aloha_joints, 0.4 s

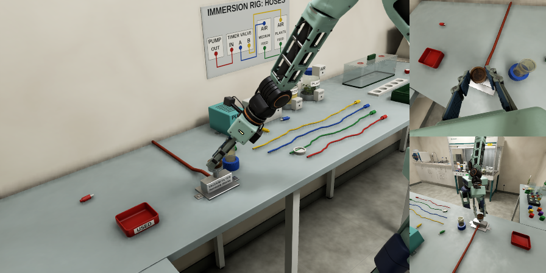R joints 5 33 -22 119 -50 -16 -128, 588 -220 109, 61 -20 -77, -31 -95 0, 44. Torso joints 396. Base. Camera 528 673 607, 9 -90 -43, -99 -5 -10
[0.083, 0.578, -0.380, 2.073, -0.870, -0.286, -2.226, 0.32, 0.396, 0.000, 0.000, 0.000]

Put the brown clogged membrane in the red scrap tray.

[0.044, 0.530, -0.320, 2.016, -0.879, -0.125, -2.131, 0.28, 0.396, 0.000, 0.000, 0.000]
